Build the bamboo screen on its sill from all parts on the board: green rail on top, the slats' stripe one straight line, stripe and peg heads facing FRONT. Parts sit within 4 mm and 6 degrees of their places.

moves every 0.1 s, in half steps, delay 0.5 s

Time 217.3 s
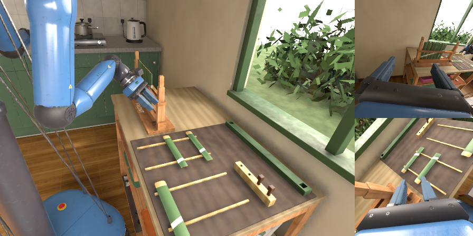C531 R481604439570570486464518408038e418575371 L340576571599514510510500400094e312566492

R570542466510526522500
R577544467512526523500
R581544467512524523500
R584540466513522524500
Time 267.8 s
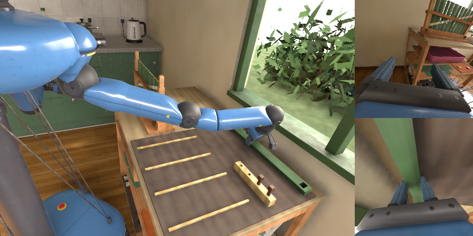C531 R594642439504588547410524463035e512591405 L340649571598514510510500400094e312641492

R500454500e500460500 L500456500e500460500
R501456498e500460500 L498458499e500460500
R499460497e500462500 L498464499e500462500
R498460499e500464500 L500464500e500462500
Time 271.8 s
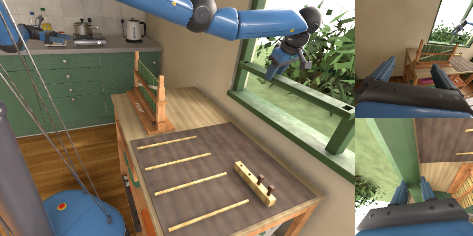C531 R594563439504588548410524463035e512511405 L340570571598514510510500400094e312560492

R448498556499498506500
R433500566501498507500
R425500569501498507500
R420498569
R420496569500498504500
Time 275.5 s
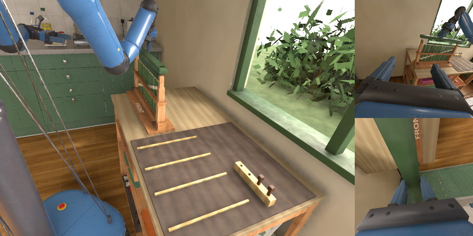C531 R458570527483591539408500461035e443560442 L340570572598514510510500400094e312560492

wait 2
R499498497
hold
R499500497
R501502498499500497500
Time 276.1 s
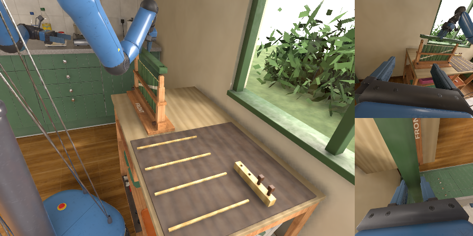C531 R458569527483591539408500461035e443560442 L340570571598514510510500400094e312560492

R501508498500500496500
R498514499
R498518499
R501520498
R501522498500500500500
R501526498
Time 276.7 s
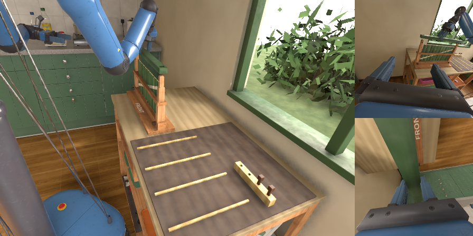C531 R458570527484591539408501461035e443560442 L340570571598514510510500400094e312560492

R501528498
R500528500
R500526500
R499522497
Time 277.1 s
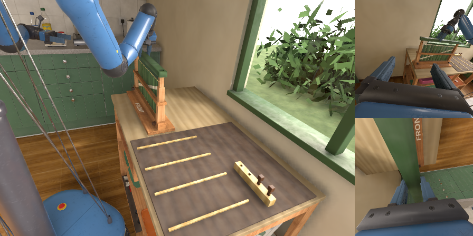C531 R458575527485591539408501461035e442562440 L340570571598514510510500400094e312560492

R499516497
R501512498
R501510498
R500508500
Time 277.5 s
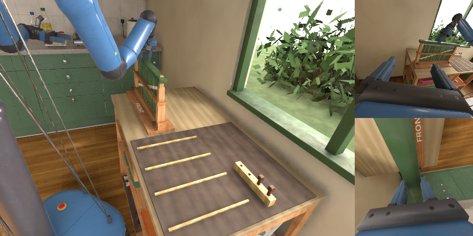C531 R458581527485591539408501461035e441563437 L340570571598514510510500400094e312560492

R500504500
hold
hold
R499498497500500500513
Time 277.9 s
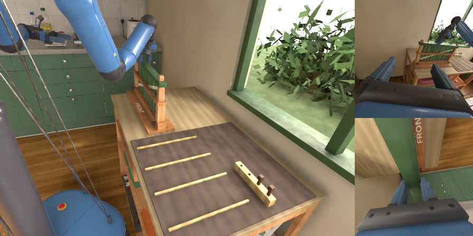C531 R458585527485591539408501461035e440564436 L340570571598514510510500400094e312560492

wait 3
R500500500
R500500500
hold
hold
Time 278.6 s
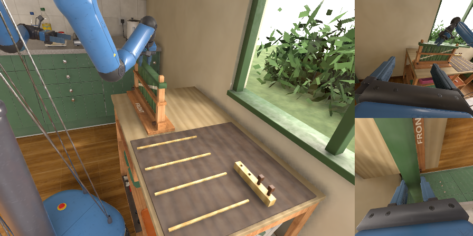C531 R458586527485591539408501461035e440564435 L340570571598514510510500400094e312560492

hold
R500494500
R501484498
R505472494502502501500
R513466486502506501500
R529464471501512503500
R547468455503518503500
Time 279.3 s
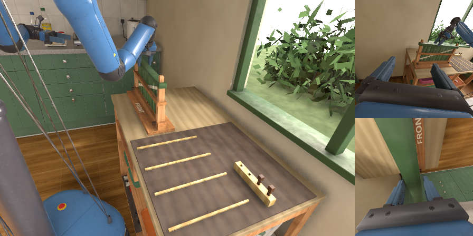C531 R458586527485591539408501461048e440564435 L340570571598514510510500400094e312560492

R563478439505522504500
R570488429505524504500
R573494426504526502500
R574500424502526501500
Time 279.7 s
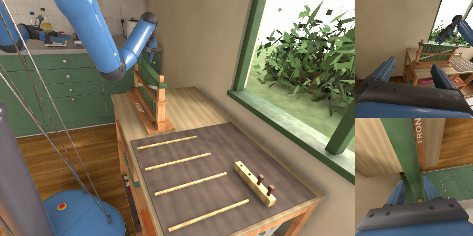C531 R460581525485590540407501463048e441564436 L340570571599514510510500400094e312560492

R573506426502524501500
R573510426503524499500
R572512425501524498500
R571516422500524500500
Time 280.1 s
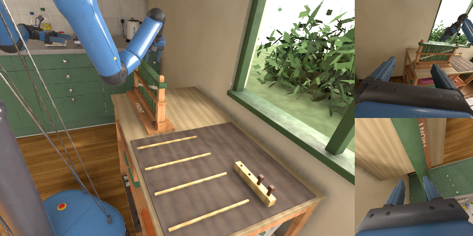C531 R472576512490589545402499479048e444566428 L340570571599514510510500400094e312560492

R571518422501524498500
R571518422501522498500
R569520421499522497500
R567522421499524497500
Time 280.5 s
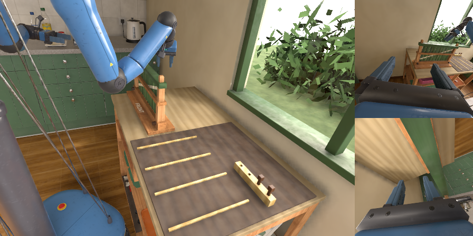C531 R489577496498588548400499498048e444569419 L340570571599514510510500400094e312560492

R567522421501524498500
R565524420501522498478
R563526419499522497500
R564528417498524499500
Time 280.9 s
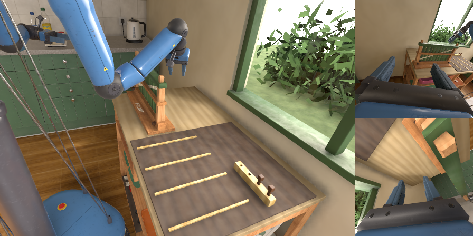C531 R505580478507587549401499516048e444570411 L340570571599514510510500400094e312560492

R564528417500524500500
R562528418501522498500
R560530417501522498500
R560530417501524498500
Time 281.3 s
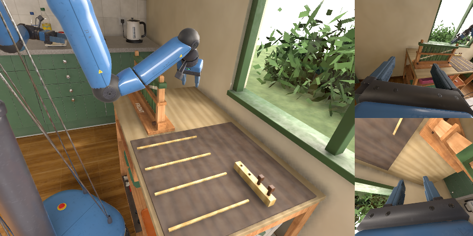C531 R520586460516587547406500533048e444571406 L340570571599514510510500400094e312560492

R560530417501524498500
R560530417499522497500
R558530416499522497500
R558532416502522496500
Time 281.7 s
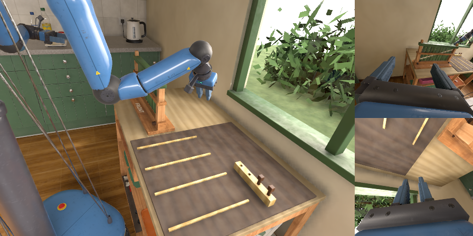C531 R534592442525586544413500549026e446571402 L340570571598514510510500400094e312560492

R558534416502524496500
R558532416501524498500
R556532416503524499500
R556534416503524497500
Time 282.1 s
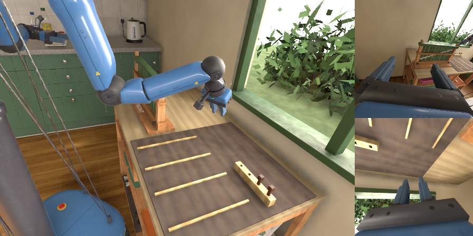C531 R547599423533586540423501563026e451570399 L340570571599514510510500400094e312560492

R556536416502524496500
R555538417502524496500
R550536424502524496500
R543532434500522496500
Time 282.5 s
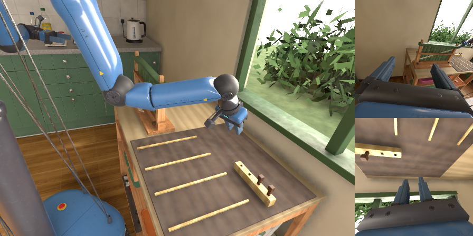C531 R560606404541585534435501576026e457567394 L340570571599514510510500400094e312560492

R531524452499516497500
R518514471501510498500
R509506489500506500500
hold
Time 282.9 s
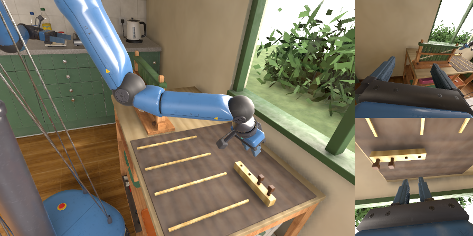C531 R572615385548583528450500586026e467563388 L340570571599514510510500400094e312560492

hold
hold
hold
hold
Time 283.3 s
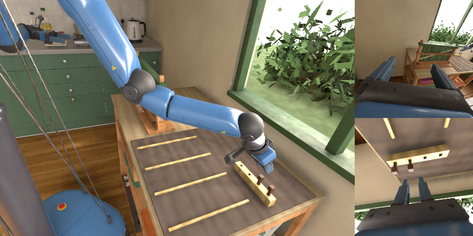C531 R579621374553582523461500592026e473558384 L340570571598514510510500400094e312560492

hold
hold
R500500500
hold
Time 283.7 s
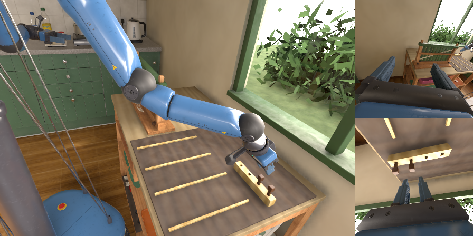C531 R580621374553582522462500592026e473558384 L340570571598514510510500400094e312560492

hold
R500512500
R500528500
R500536500
R498538499
R498532499500502500500
R500520500
hold
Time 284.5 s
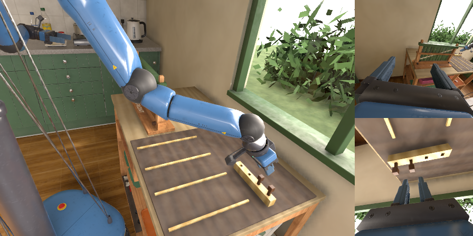C531 R580622374553582522462500592026e474558384 L340570571598514510510500400094e312560492

hold
R498498499500500500474
R498500499
hold
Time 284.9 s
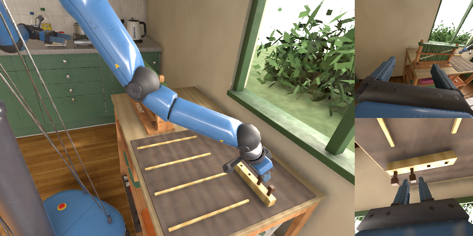C531 R579630374553582522462500593026e476556383 L340570571598514510510500400094e312560492

hold
hold
hold
hold
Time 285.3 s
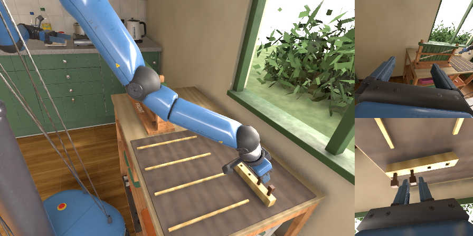C531 R579631374553582522463500593026e476556383 L340570571598514510510500400094e312560492

hold
R500492500
R500484500
R500470500
R499458502498498499500
R493452510495496496500
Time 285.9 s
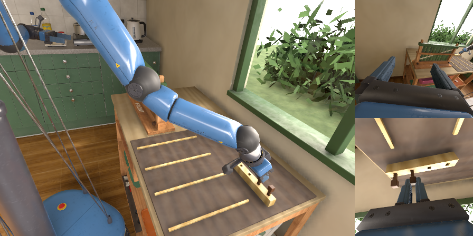C531 R579631374553582522463500593015e476556383 L340570571598514510510500400094e312560492

R486448520492492494500
R477448531486486492500
R468448542482480487500
R462450551479478484500
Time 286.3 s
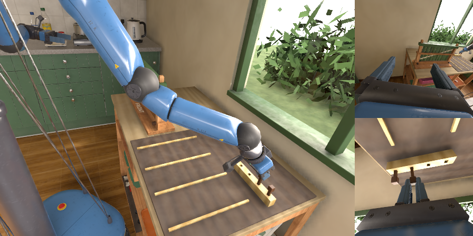C531 R580627374553582521463500593015e475557384 L340570571598514510510500400094e312560492

R460450554478478481500
R458450558478476481500
R460452559480474482500
R461454557482474481500
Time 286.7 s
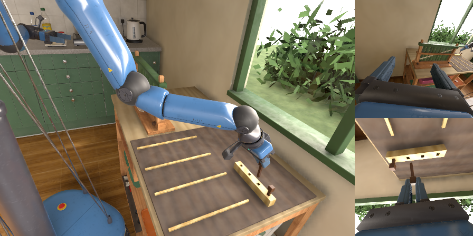C531 R577616378555581519457508590015e467562387 L340570571598514510510500400094e312560492

R463456558482476481500
R466458559482476481500
R468460560482474481500
R468462560482474481500
